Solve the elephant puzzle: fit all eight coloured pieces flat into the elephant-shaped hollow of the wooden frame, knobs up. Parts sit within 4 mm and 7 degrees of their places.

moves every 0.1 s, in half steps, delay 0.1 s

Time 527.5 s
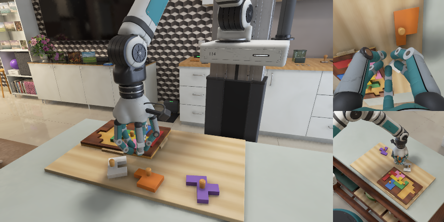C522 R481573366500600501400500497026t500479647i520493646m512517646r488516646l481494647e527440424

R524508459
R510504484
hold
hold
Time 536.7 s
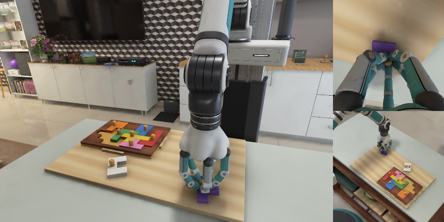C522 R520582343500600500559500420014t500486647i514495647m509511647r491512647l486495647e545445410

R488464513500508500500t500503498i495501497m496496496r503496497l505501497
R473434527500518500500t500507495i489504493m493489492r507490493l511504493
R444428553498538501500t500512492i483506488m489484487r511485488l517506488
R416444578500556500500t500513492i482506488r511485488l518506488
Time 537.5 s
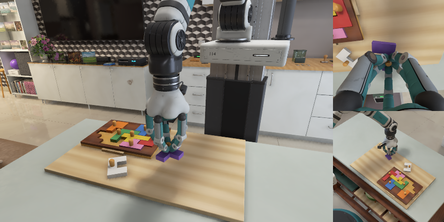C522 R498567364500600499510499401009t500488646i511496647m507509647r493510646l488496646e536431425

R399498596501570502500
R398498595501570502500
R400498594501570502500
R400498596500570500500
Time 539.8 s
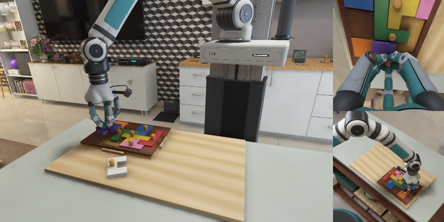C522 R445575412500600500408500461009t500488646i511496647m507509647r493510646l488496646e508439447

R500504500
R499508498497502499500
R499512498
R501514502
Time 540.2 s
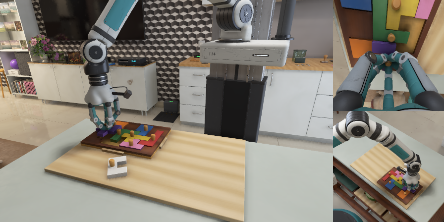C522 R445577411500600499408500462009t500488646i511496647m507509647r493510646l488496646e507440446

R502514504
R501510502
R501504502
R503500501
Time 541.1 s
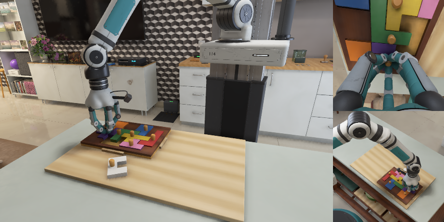C522 R445580411500600499408500462009t500488646i511496647m507509647r493510646l488496646e506442446

hold
Rt500499499m500501499r500500499
Ri501500500m501501500r499500500l499500500
Rt500497500i503499500m502502500r498502500l497499500
R503498501t500493500i508497500m505507500r495506500l493498500
R503478501t500490501i513496500m508511500r493510500l488496500
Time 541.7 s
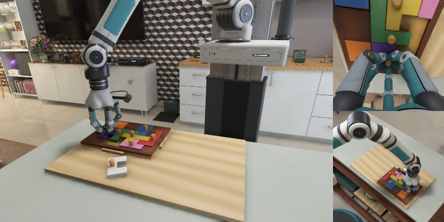C522 R445580411500600499408500462015t500484646i514495647m509512646r491512646l486495646e506443446

R504456498t500489500i513496500m508511500r492510500l486496500
R508450480500508500500t500492500r495507500l491497500
R516462456500516500500t500504500i497501500m498498500r501498500l502501500
R528478423500528500500t500505500i496502500m497497500r502497500l504501500
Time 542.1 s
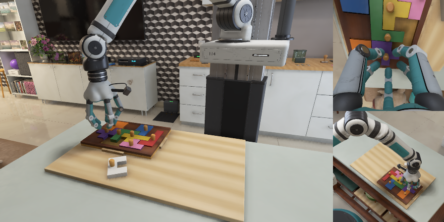C522 R446572408500600499406500465040t500472646i527491646m517523646r483522646l473491646e508438446

R538490398500538500500t500505500i495502500m497496500r503497500
R542498384502544499500t500503500i496501500m497496500r503497500l504501500
R542502384502544499500t500501500i499500500m500499500r501500500l501500500
R541512387500544500500t500505498i494502497m496495497r503495497l506502497
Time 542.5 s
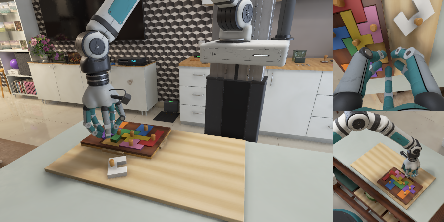C522 R453570389500600500401500489029t500479647i521493647m513518647r486519646l477492646e513440437

R539520395498540501500t500501500i499500500m499499500r500499500l501500500
R529522425498528501500t500501500i499500500m499499500r500499500l501501500
R517518458500518500500t500504498i494502497m497495497r503495498l505502498
R505508484t500499501i500500501m500500501r500500501l501501501
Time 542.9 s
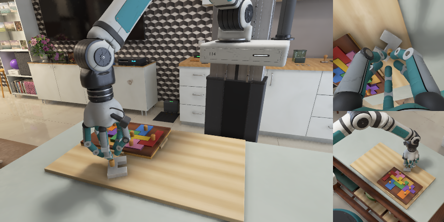C522 R461575367500600501402500518024t500481646i519494646m511516646r488517646l480493646e517449426

Rt500498501
R501498502m502503502r499502502l498499502
hold
R501502502i501500500
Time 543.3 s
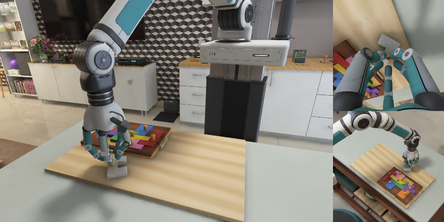C522 R462576365500600501402500520024t500480647i519494647m512516647r488516647l481494647e517451424

R499512503
R498524505498500501500t500502500i498501500m499499500r501499500l502501500
R500528504t500505500i495502500m497496500r503496500l505502500
R501520502t500505500r503496500
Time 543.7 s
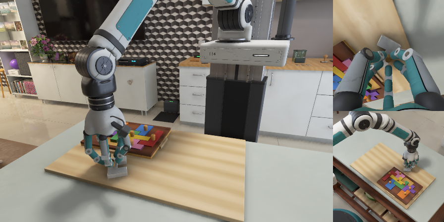C522 R461579366500600500402500520023t500481647i518494647m512516647r488516647l482494647e516452424

R500510500t500505500i494502500m497496500r503496500l505502500
Rt500505500i494502500m497496500r503495500l505502500
Rt500505500i494502500m497496500r503495500l505502500
R500494504500498500500t500500499i499500499m497495499r501499499l501500499
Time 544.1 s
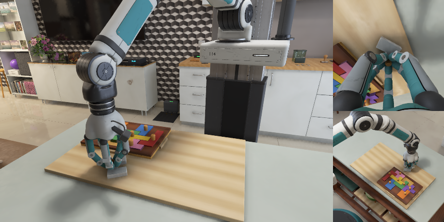C522 R461582365500600500402500520013t500486647i513496647m509512647r491512647l486496647e516454423

R497472513500490500500t500504498i494502497m497496498r504495497l506502497
R494446523500480500500t500509495i487504492m493491493r508489492l513504492
R490440546500458500500t500514492i481506488m490486489r511485488l519506488
R484452566500438500500t500514492i480506487m489485488r512484488l519506488
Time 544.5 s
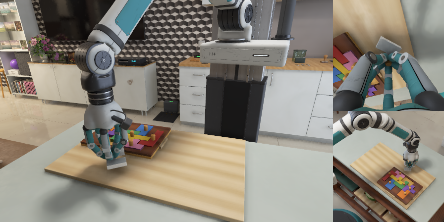C522 R460574369500600500400500509010t500487647i511496647m507510647r492511647l488496647e516449425

R479474578500426500500r511484488
R478492581500422500500
R477512579502424499500
R481524573502428499500
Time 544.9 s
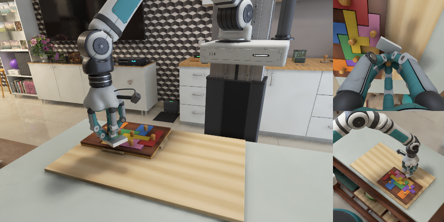C522 R456570385500600499410499456009t500488647i511496647m507510646r493510647l488496647e515441434

R487526554500448500500
R492520533501468502500
R498512514
R500504504500496500500
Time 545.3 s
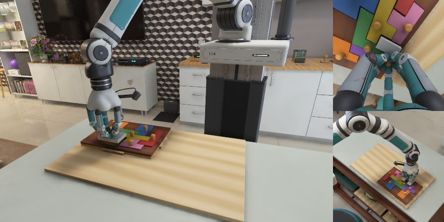C522 R453576395500600500431500428009t500488647i511496647m507510646r493510647l488496647e512441438

R501498502500500500500
hold
hold
hold
R502500499499502498500
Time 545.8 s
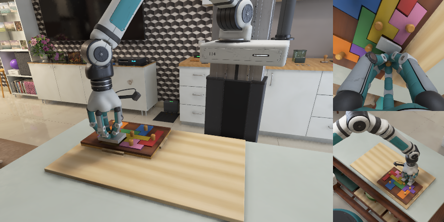C522 R453576395500600500431500428009t500488647i511496647m507510646r493510647l488496647e511441438

R504504498
R503510501501502497500
R501514502
R500512500
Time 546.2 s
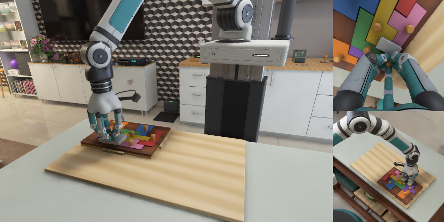C522 R453578395502600500430501429009t500488647i511496647m507510646r493510647l488496647e511443438

R500510500
hold
hold
Rr510484489
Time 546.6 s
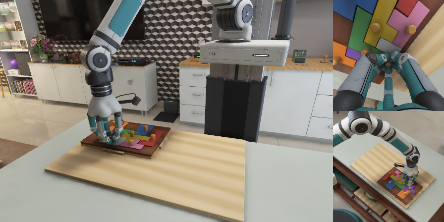C522 R453580395502600500430501429009t500488647i511496647m507510646r493510647l488496647e510444437

hold
Rt500510494i486504491m492489492r507488492l514504492
R501500502t500504498i495502497m497496497r503496497l505502497
Rt500499500i501500500m501500500r500501500l499500500
R501500502
Rt500499500m500501500l499500500
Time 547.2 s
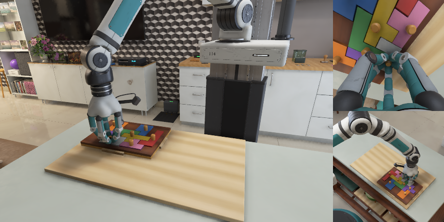C522 R453580395501600500430501429012t500486647i513496647m508511647r492512647l487496647e510444437

Ri501500500r499501500l499500500
Rt500497500i503499500m501502500r498503500l497499500
Rt500493499i508497499m504506499r495506499l493498499
R503498501t500489499i512496499m507509499r493509499l489496499
R503480501t500485499i513495500m508510500r492511500l487496500
R501458502499500503500t500497500i502499501m501502501r499502501l498499501
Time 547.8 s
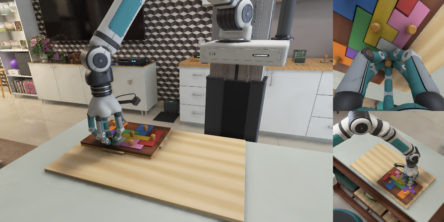C522 R453580395502600500430501429025t500479646i519494646m511516646r488516646l481494646e510444437

R505430504496500506500t500500501i501500501m501501501r500501501l499500501
R508410507493500508500t500500501i502500500m502502500r499502500l498499500
R513394509489500514500t500494500i507498500m504506500r496505500l494498500
R518392513487500518500t500491500i509497500m506508500r494508500l491497500
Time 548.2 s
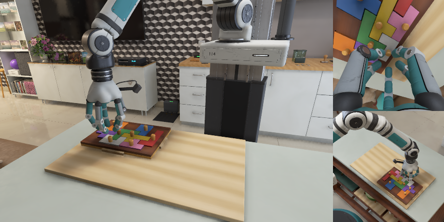C522 R453567395498600497430496429036t500474647i524492647m515520647r485521647l476492647e515434441

R525394519484500522500t500489500i511496500m507509500r493509500l489497500
R530402523483500524500t500489500i511496500m507510500r493510500l489496500
R531416525481500525500t500489500i511496500m507510500r493510500l489496500
R530432523481500525500t500489500i511496500m507510500r493509500l489496500
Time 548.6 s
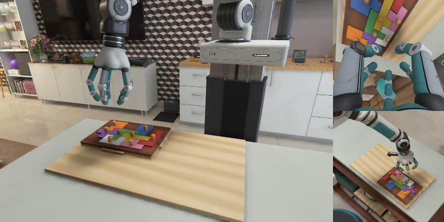C522 R458544398481597486432477431060t500462647i536488647m522530647r478531646l464489647e531416453

R525450519482500522500t500491500i509497500m506508500r495507500l491497500
R519466515485500519500t500495500
R509484509492500511500
Rr499501500
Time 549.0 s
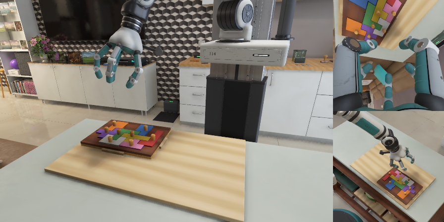C522 R462533402467591474437458434082t500450647i546485647m529539647r472539647l454485647e545407463

hold
R501500502
hold
hold
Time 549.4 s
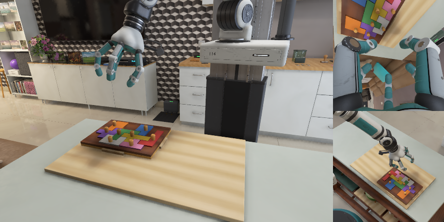C522 R463532402464589472438455435085t500450647i547484647m530541647r471541647l453484647e545406463

hold
hold
hold
hold
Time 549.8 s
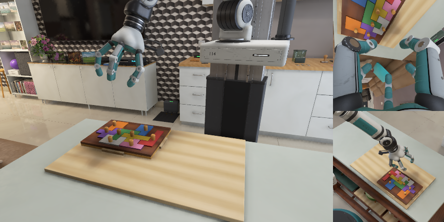C522 R463532402464589472438455435085t500450647i547484647m530541647r471541647l453484647e545406463

hold
hold
hold
hold
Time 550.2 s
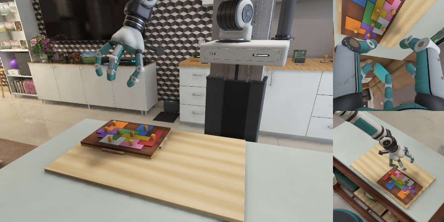C522 R463532402464589472438455435085t500450647i547484647m530541647r471541647l453484647e545406463

done
